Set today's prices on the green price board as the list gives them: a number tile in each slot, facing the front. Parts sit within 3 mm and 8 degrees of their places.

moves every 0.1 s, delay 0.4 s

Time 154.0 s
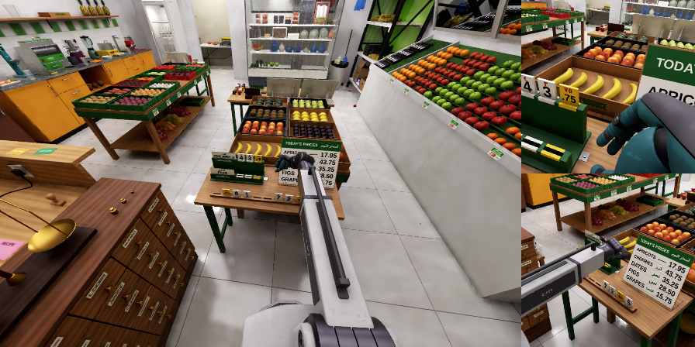C543 R527661436448585509513498599020t515530622i524565623m506565623r491532578l481532571e550620382

R516532477
R508532487
R503524494
R501515498
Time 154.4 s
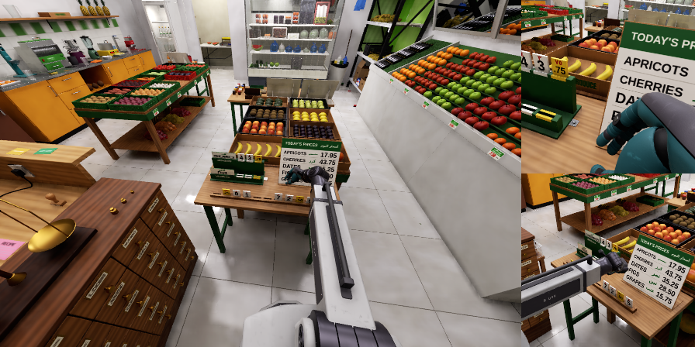C543 R539667421448585508513498599020t515530622i524565623m506565623r491532578l481532571e561625365

hold
hold
hold
hold
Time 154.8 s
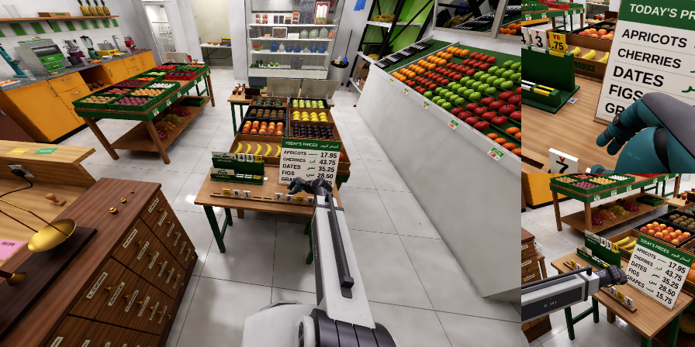C543 R543680414448585507512500599020t515530622i524565623m506565623r491532578l481532571e564635359

hold
hold
R500501501
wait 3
R501505501
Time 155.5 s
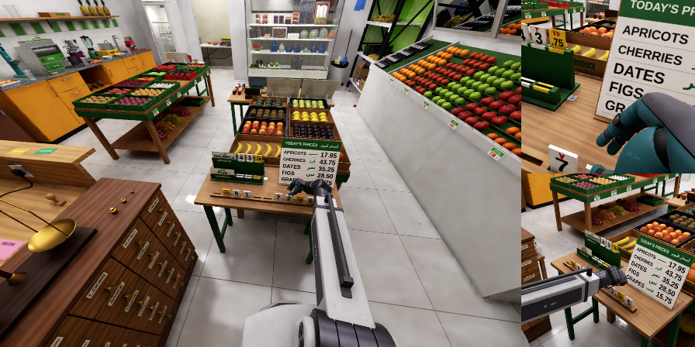C543 R543681414448585506512500599020t515530622i524565623m506565623r491532578l481532571e564636359

R501511501500500501500t500501500i500498500m500498500
R501516501t500505500i500495499m500495500
R501519501m500495500
R501517501t500504500i500496499m500495500
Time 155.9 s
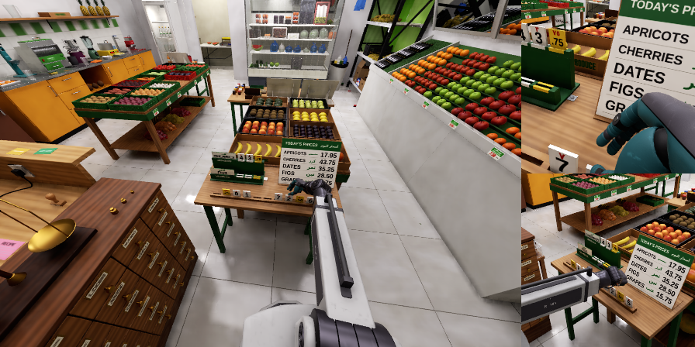C543 R543681414448585506512500599020t515530622i524565623m506565623r491532578l481532571e564636359

R501512500t500504500i500499500m500495500
R500506500m500495500
Rt500504500m500495500
Rt500504500i500499500m500495500
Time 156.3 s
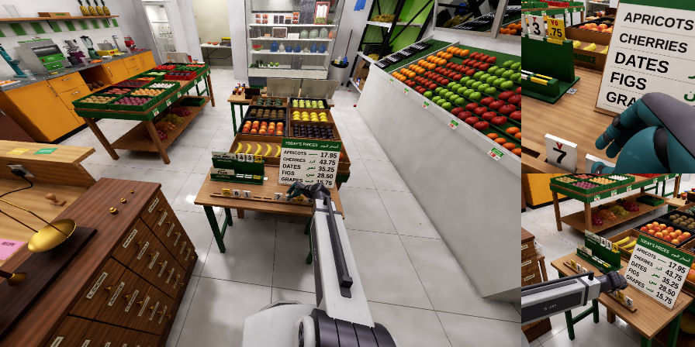C543 R543688414447585506512500599011t515534622i524560622m506561623r491532578l481532571e565642359

Rt500499500m500499500
Rt500499500
Ri500497499
Ri500495499
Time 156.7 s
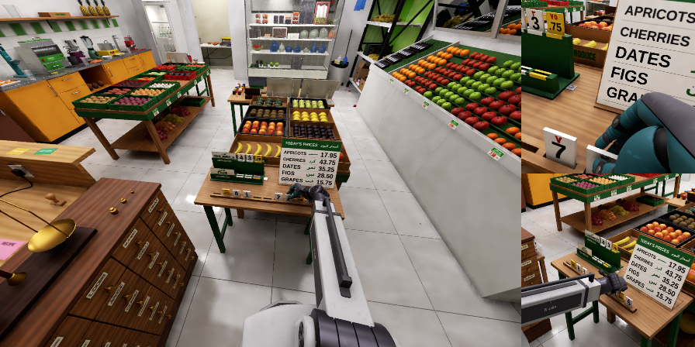C543 R543690414447585506512500599005t515538622i524560622m506555623r491532578l481532571e565644359

Ri500496499
Ri500502501
Ri499500500
Ri500496499
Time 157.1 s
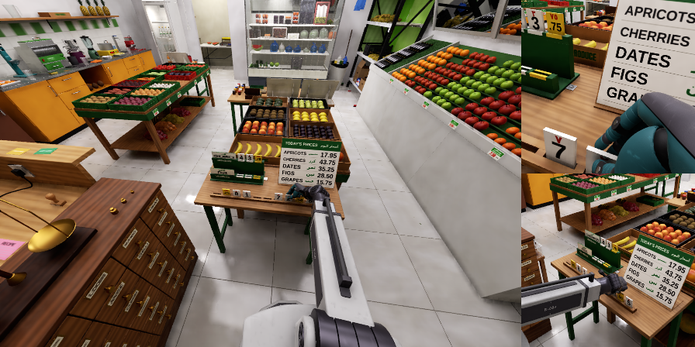C543 R543690414447585506512500599005t515537622i524557622m506555623r491532578l481532571e565644359

Rt500505498i500497499m500497498l501500500
Rt501509497i499496499m500495498r500499496l501500497
Rt501510496i499498499l502499496
R501499501i499497499r500499496
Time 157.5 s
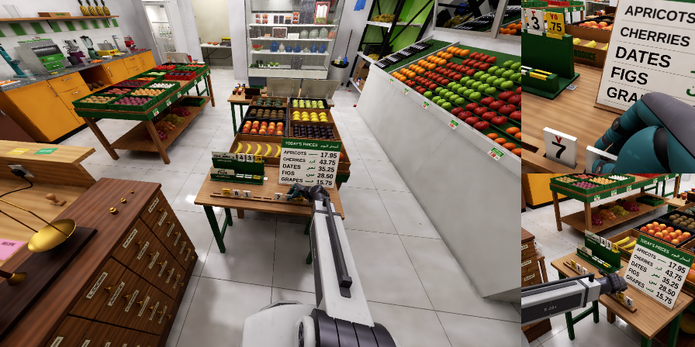C543 R543690414447585506512500599004t515536622i523556622m506555623r491532578l481532571e564644359

R501492502t501509497r500499496l502500496
R500483503m499495498r500499496l502500496
R497470505r500499496
R493462508r500499496l501499496
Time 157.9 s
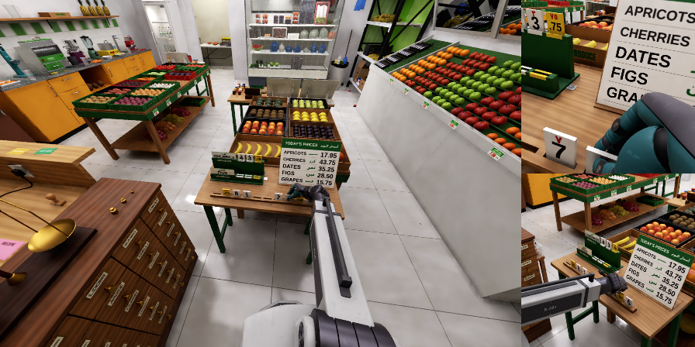C543 R543690414447585506512500599001t515538622i523554621m507554623r491531576l482531567e564644359

R480466514
R466475520r500499496l500500497
R458487522r500499496l500500498
R455496523
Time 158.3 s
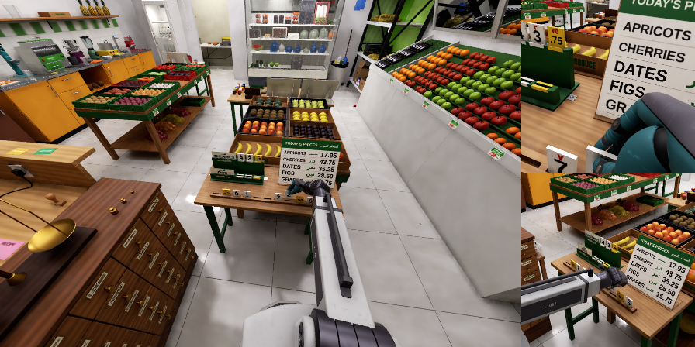C543 R543683415448585506512500599001t515538622i523555621m506554623r491530572l484531563e564638360

R454500523t501508497r500500496l500500499
R454501522
R454501522
R454500522
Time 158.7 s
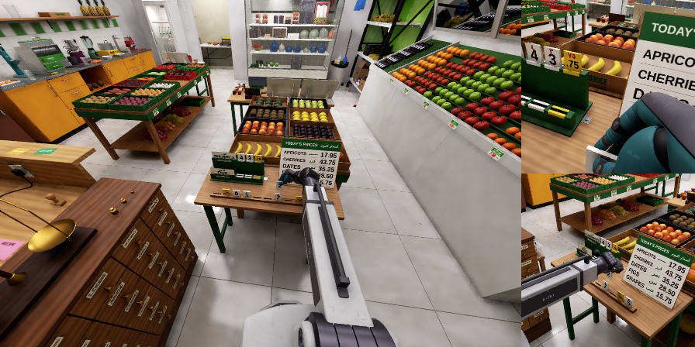C543 R527671423448585506512500599001t515538622i523555621m506554623r492529568l483531559e554629367

R454500523
R454500523
R454500522
R455500522
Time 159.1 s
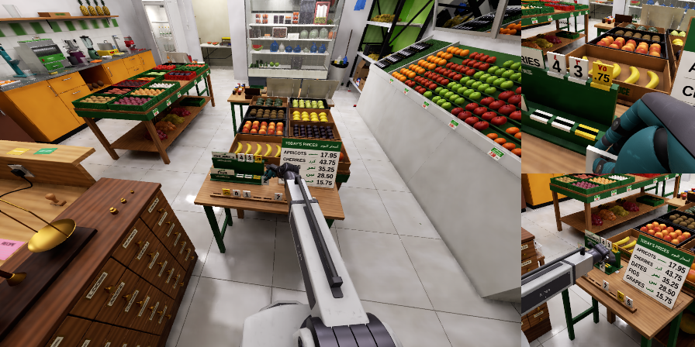C543 R507672433448585506512500599001t515538622i523555621m506554623r492529566l483531558e537629377

R456501523
R458501525
R468504527
R480506528
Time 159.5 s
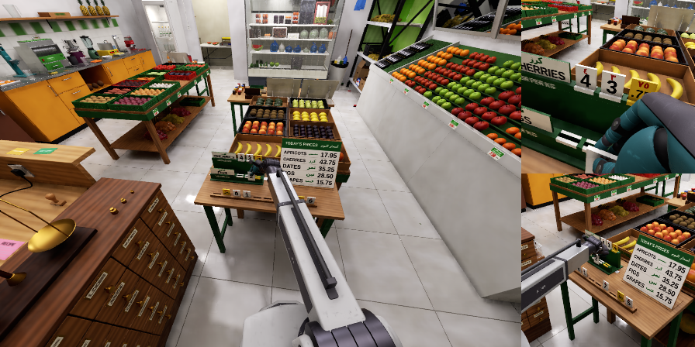C543 R486672443448585506512500599001t515538622i523555621m506554623r492529566l483531558e519629387

R492506523
R499505516
R501502508
hold
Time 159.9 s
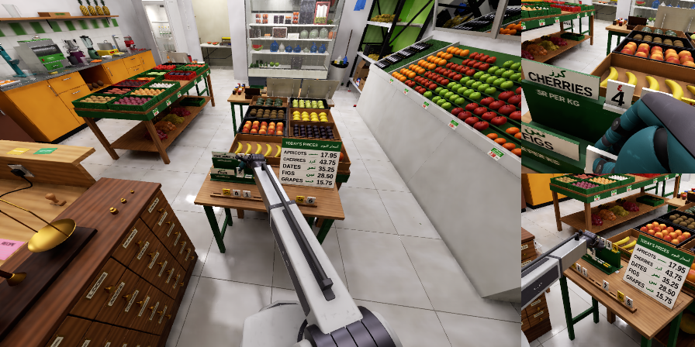C543 R470673454448585506512500599001t515538622i523555621m506554623r492529566l483531558e504630398

hold
hold
hold
hold
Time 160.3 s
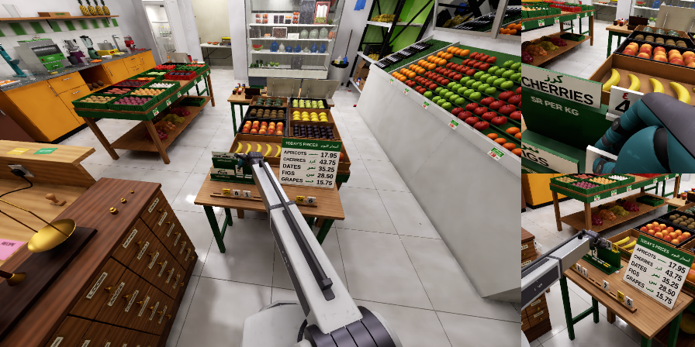C543 R468675460448585506512500599001t515538622i523555621m506554623r492529566l483531558e501632405

R502500500
hold
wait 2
R502500499501500500500
R502502498503499499500
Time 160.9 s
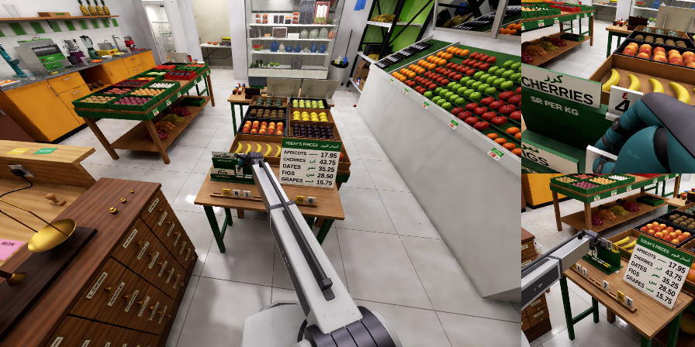C543 R469675460448585506512500599001t515538622i523555621m506554623r492529566l483531558e501632405

R502504498504499499500
R502505499504499499500
R502505499503499500500
R501504500
R501504500t500508498i499496499r500501497
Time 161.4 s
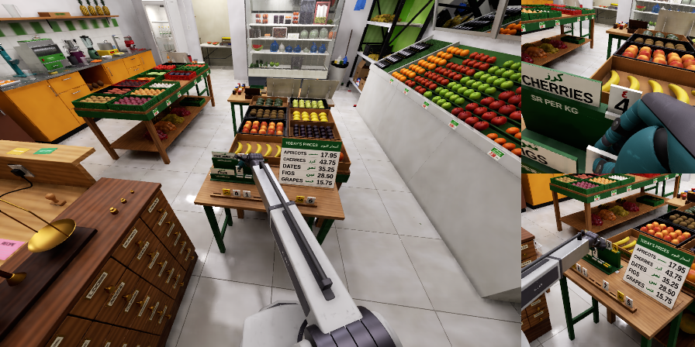C543 R469675459448585509511497599001t515538622i523555621m506554623r492529566l483531558e502633404

R501504500
R501505500
R501505500
R501505500
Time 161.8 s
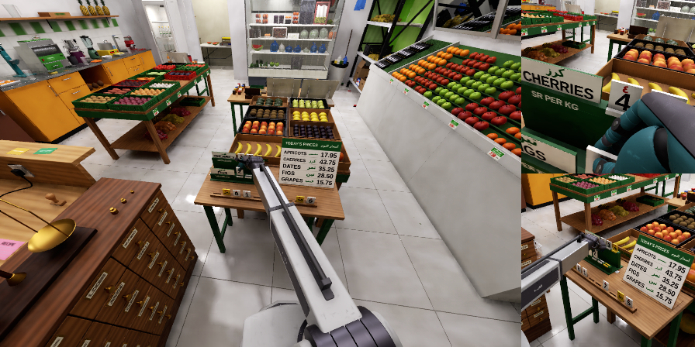C543 R469678459448585511510494599001t515538622i523555621m506554623r492529566l483531558e502636402

R501504501
R502504501
R502504500
R501504500
